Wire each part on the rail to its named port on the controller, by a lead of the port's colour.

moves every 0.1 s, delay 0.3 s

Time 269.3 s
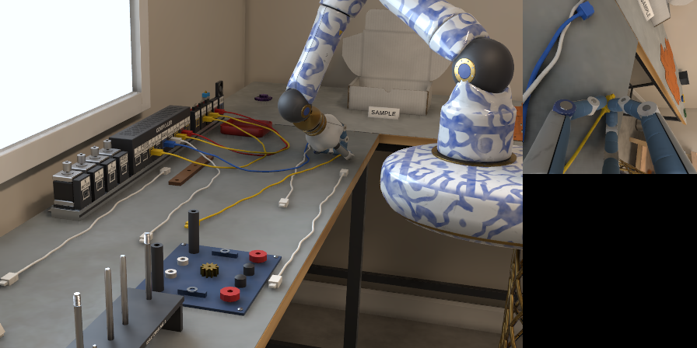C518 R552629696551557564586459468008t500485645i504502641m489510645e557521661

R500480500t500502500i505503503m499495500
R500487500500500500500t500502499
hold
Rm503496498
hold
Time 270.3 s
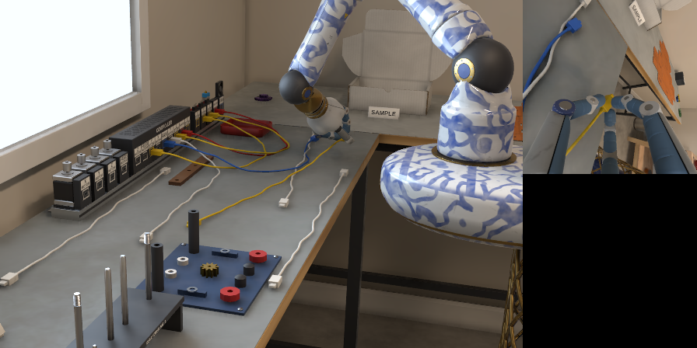C518 R552620696551557564586459469013t500484646i509506644m486508646e561513658

Rt500505498i498499499m505496497e483493472
Ri497498498m506495497e486496477
Rt500504498i499499499m504496497
Rt500502499i501501501m502496499
R500500500
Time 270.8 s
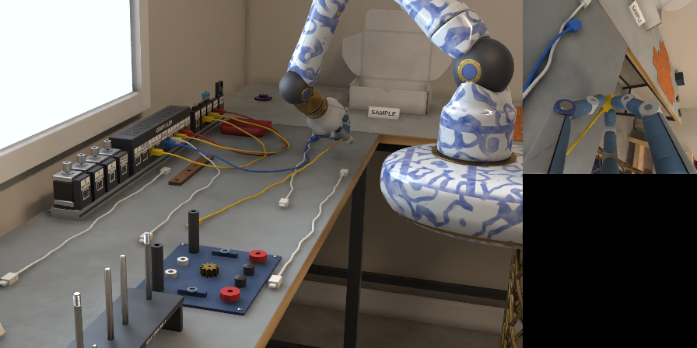C518 R552620696551557564586459469012t500484646i509505644m487509646e554510647

hold
Rt500503499
hold
R498499500501498499500t500504498i499499499m505495497
R495496501504496498500t500505498i498499499
R489493502506492497500t500506498i497498499m506494497
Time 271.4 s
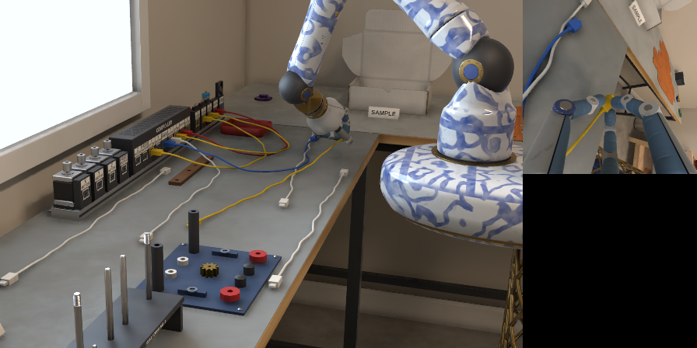C518 R552620696551557564586459469013t500484646i509505645m486509646e552509644

R482490504507487496500i498499499
R481490505507485496500
R484492505506487497500
R487494504504489498500
R487494504504490499500
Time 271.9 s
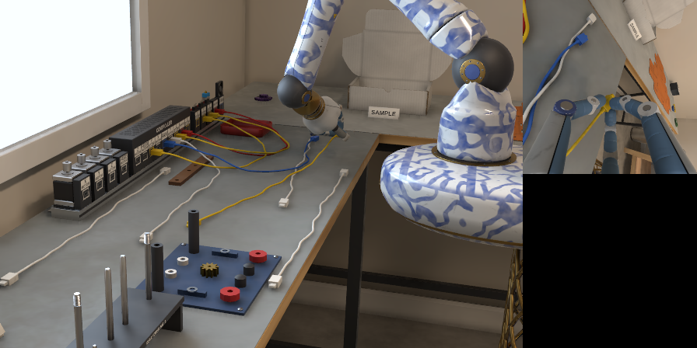C518 R548617698545551573587457476010t500485646i507504644m487509646e549510642

R487494504504490499500
R488494504504490499500
R488494504504490499500
R488494504504490500500
R485493505504488500500
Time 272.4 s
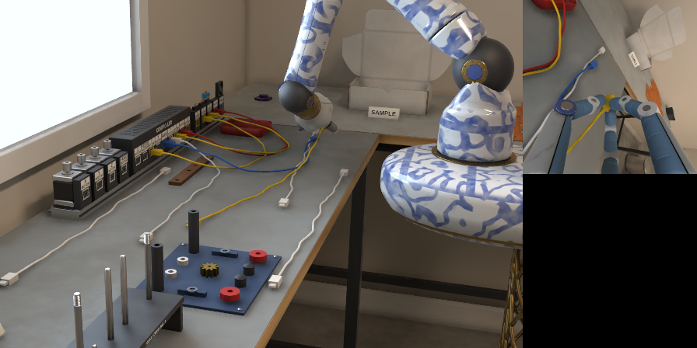C518 R540613700531542585589455490010t500485646i506504643m487509647e547510638

R481492506505484500500
R477493508505481500500
R476496509504480500500i499499499m506493496
R476498510502480500500t500507497i498498499m508492495
R476499510501479501500t500508496i496498498m509491494
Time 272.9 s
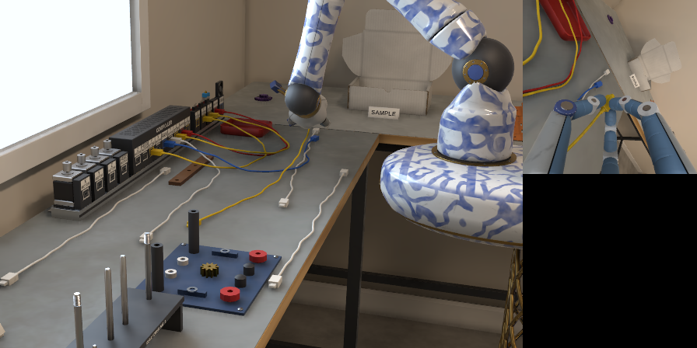C518 R530609704509535593589455509010t500485646i506504643m487509647e547509636

R476499510500479501500t500510495i495497497m511490493
R476499510499479501500t500511495i495497497m512489493
R476500511499480500500t501511494i495497496m513488491
R476500511498480500500i497498498m512487492
R474501512497479499500
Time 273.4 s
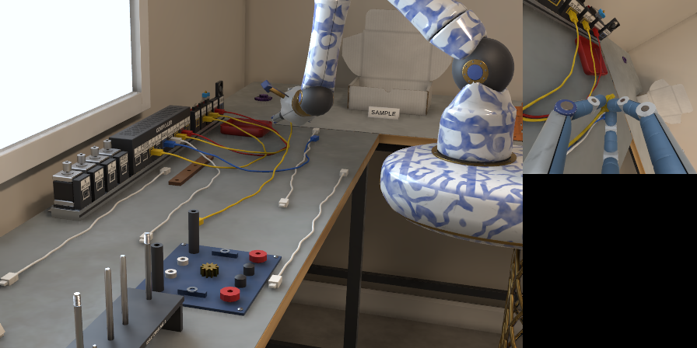C518 R516608709475532591581455538006t500486645i502501641m488510646e549509639

R474501512497479499500
R475501512497482498500
R478501510496486498500
R480501509497488498500
R481501509497489498500
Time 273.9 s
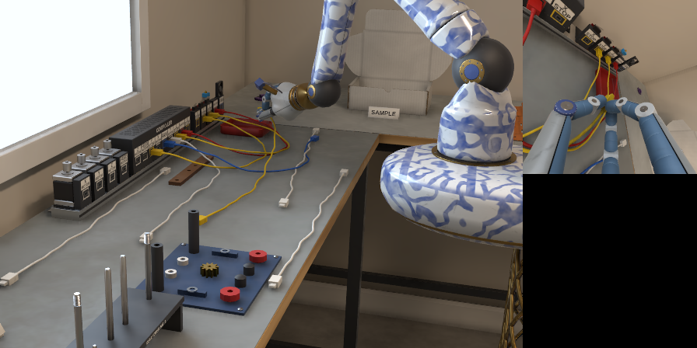C518 R504609714448535577564456563005t500486645i501501640m488510646e553509646

R480501509497490498500m512486491
R479502509497490497500
R478502509497490497500
R478502509497490497500
R480502508497490497500
